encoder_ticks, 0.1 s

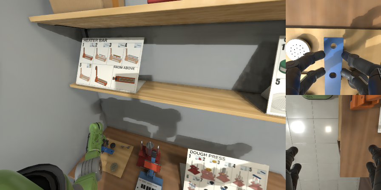R joints 70 -18 85 48 115 154 43, 219 -581 234, 0 0 -100, 100 3 0, 126, tips 18 -74 147, 18 74 147, -18 74 147, -18 -74 147. L joints 39 14 42 33 146 107 -73, 474 513 57, 0 0 -100, 100 1 0, 28, tips 19 21 146, 18 -22 146, -18 -22 146, -18 22 146. Torso joints 755. Base. Camera 119 29 868, 82 28 -49, 32 -95 0
2848,1841,3016,2597,3352,3802,2532,126,18,-74,147,18,74,147,-18,74,147,-18,-74,147,2490,2207,2521,2423,3707,3270,1221,28,19,21,146,18,-22,146,-18,-22,146,-18,22,146,755,0,0,2048

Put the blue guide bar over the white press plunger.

2848,1841,3016,2597,3352,3802,2532,126,18,-74,147,18,74,147,-18,74,147,-18,-74,147,2489,2206,2522,2424,3707,3271,1222,13,19,1,138,18,7,134,-18,6,134,-18,-5,134,755,0,0,2048
